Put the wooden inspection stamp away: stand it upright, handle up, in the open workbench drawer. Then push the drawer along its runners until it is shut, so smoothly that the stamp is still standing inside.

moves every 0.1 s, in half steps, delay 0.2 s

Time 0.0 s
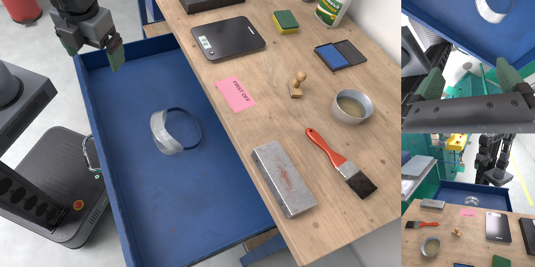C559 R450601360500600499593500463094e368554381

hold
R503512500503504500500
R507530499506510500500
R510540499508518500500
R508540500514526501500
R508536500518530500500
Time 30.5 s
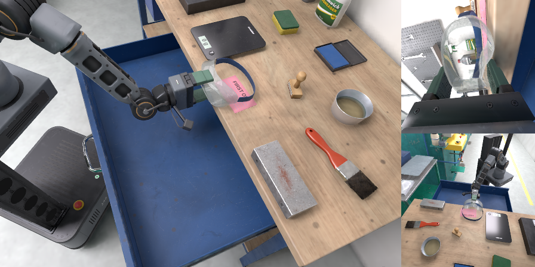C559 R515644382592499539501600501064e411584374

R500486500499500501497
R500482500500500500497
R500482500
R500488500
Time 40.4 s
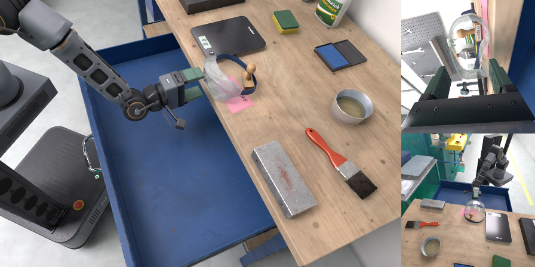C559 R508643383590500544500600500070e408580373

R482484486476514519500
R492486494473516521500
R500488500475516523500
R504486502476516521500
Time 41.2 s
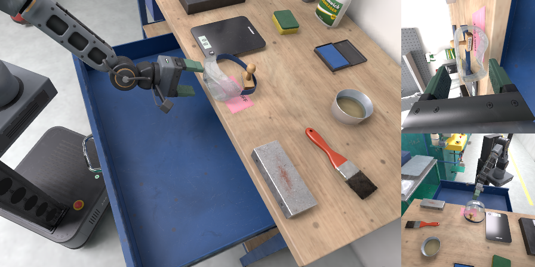C559 R505637380592534520472592472070e395567380

R514482509477514526500
R515482511477514526500
R515482511476514527500
R514484512476514527500
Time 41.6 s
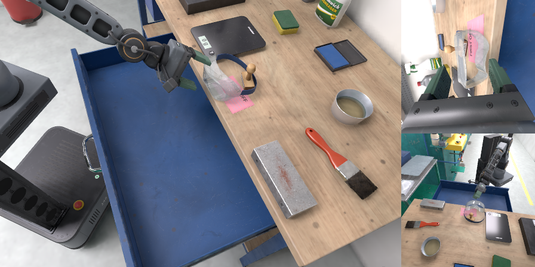C559 R508634382585553502453579460070e393565384

R512486511477514526500
R511488509477512526500
R510490508476510527500
R510492508476510527500
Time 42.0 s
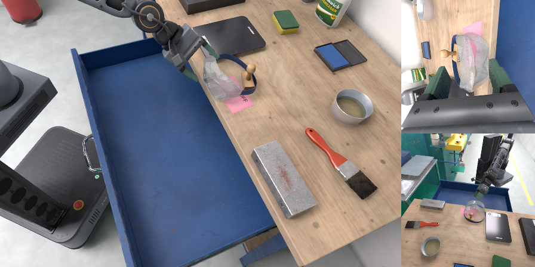C559 R511630385572567483434559454070e396567389

R510496508476508527500
R510498508476508527500
R511502509476506527500
R508506512476506527500
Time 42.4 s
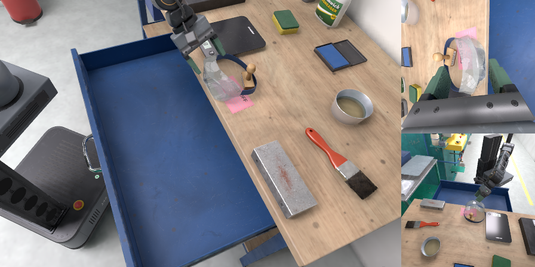C559 R513628387556575465421535450070e403574394

R502512511477506526500
R498514513480504526500
R500510508488502516500
hold
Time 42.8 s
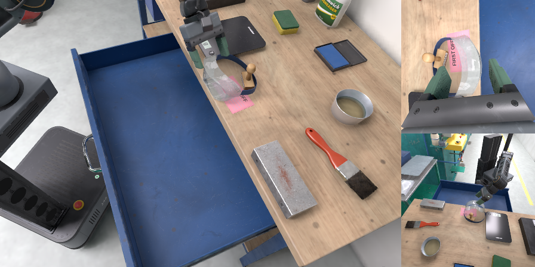C559 R515629389538577449414509450070e413587399

R499500499
hold
R503504497500500500497
R512528484
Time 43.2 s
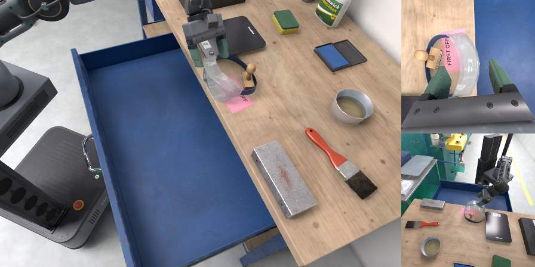C559 R514630390531577444413500451070e416593401

R523554469
R524554467
R517536477
R508518488500500500497
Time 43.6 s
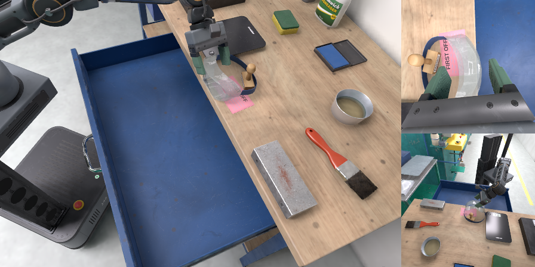C559 R517636387531577444413500451070e418597399

hold
R500500500
R500498500499500499497
hold
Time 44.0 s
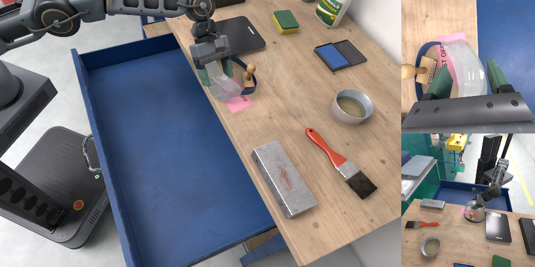C559 R519642383531577444413500451064e421602398

R499500501500500500497
hold
R500500500500500500497
hold
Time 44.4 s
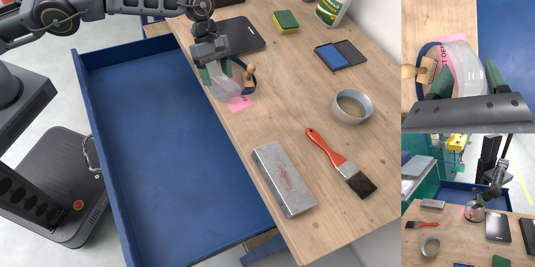C559 R519641383531576444413500451058e420601398

R500500500500500500497
hold
R500500500500500500497
hold
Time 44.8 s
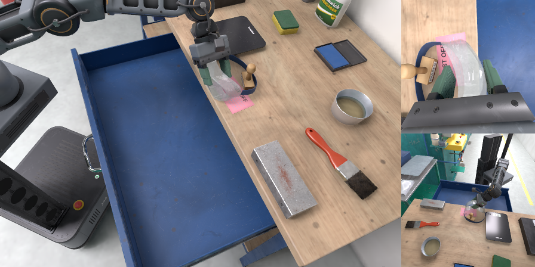C559 R519641383531576444413500451052e420601398

R500500500500500500497
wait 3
R506498500503500497500
R511494501505500493500
R510480499506500486500
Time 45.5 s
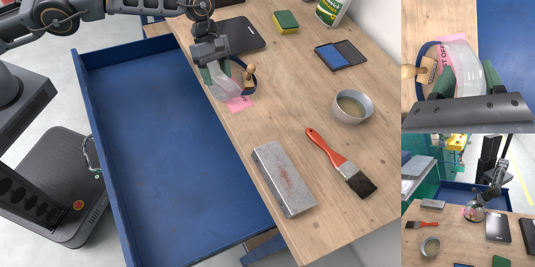C559 R519641383531576444413500451051e420601398

R506466497508500479500
R497450497510500478500
R493442498510500478500
R480440496508500482500
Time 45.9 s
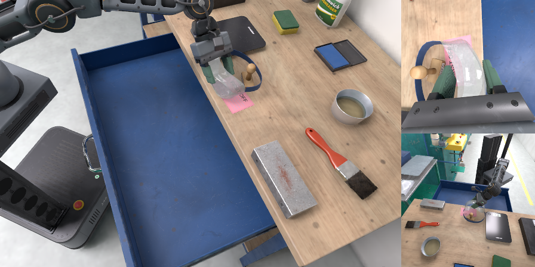C559 R521638383539576447413511452051e418596397

R465446491506500489500
R439464480
R418486466
R412506456498500507500
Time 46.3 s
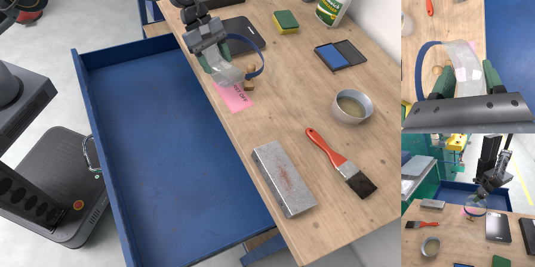C559 R517625382549573452416525452051e409581395

R416522452497500511500
R419536449495502512500
R421542448495502512500
R426552451495502512500
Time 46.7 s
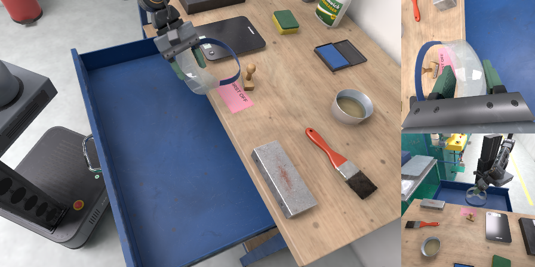C559 R499626373547574451415522452051e395566390

R436562456495502512500
R452576468495502512500
R466588477495502512500
R479596486495502512500
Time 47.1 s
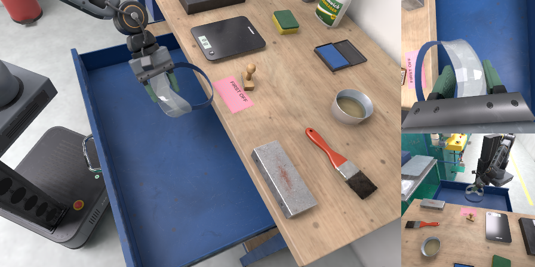C559 R483637362540576448413512452051e388562387

R489598494495502510500
R497600500497500508500
R503594503498500507500
R503576503
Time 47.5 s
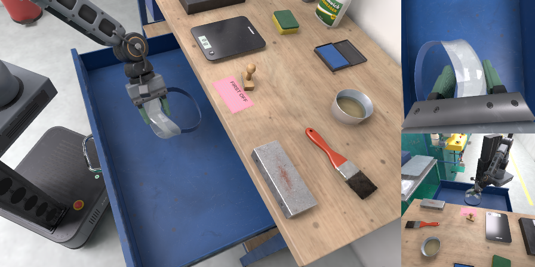C559 R478658358532576444412503453051e396567386

R501554501
R501528501
R501508501
hold
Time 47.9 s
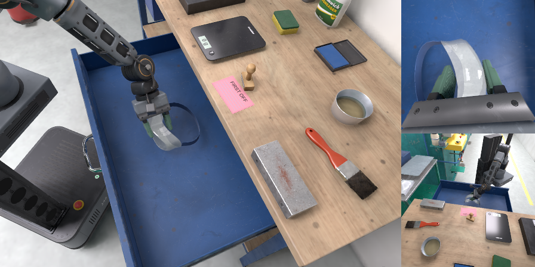C559 R479675358530577443412500453051e406576386

hold
hold
hold
R503508497
R506518495
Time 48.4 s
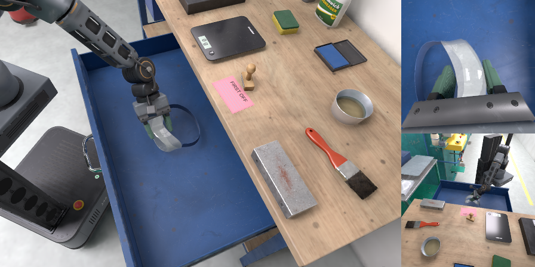C559 R479676359530577444412500453051e406577386

R504516496
R500508497500500500519
R499502499
hold
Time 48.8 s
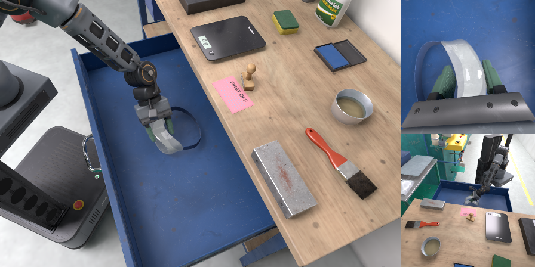C559 R480679358530577444412500453051e408579386

hold
hold
hold
hold
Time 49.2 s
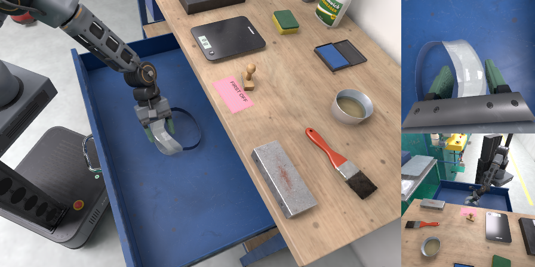C559 R480680358530577444412500453063e408579386

hold
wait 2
R494484514
R487464525
R483440535
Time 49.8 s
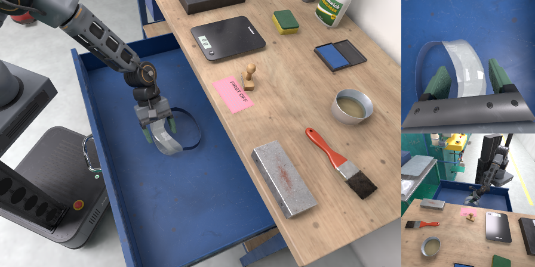C559 R480679358530577444412500453070e408579386

R487428536500498500500
R510440529501488501500
R536456519504476504500
R553464517504470504500
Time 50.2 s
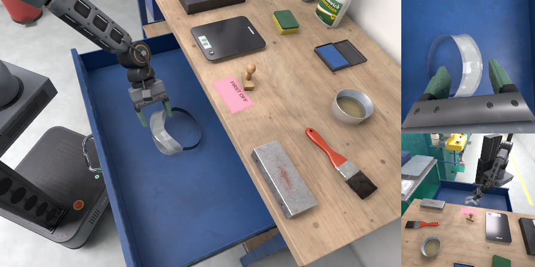C559 R477666365532577444413500451070e400571389

R558462520506468503492
R558464523504466502500
R561462523504464499500
R564462523503464497500
